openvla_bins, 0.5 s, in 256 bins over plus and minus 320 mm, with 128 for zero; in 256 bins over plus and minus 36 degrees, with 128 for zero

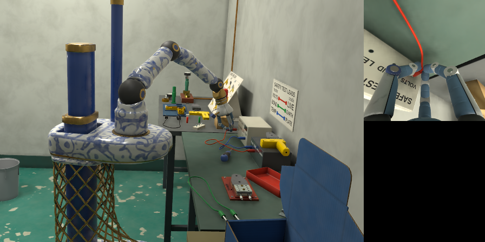R 255 44 2023, 30 92 26, -23 -19 95, 3, tips 0 -13 144, 5 3 141, -7 6 145. Base. Camera 573, 5 -97 -25

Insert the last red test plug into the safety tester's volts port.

134 128 128 129 129 126 28 128 128 128 128 128 128 128 128 128 128 128 128
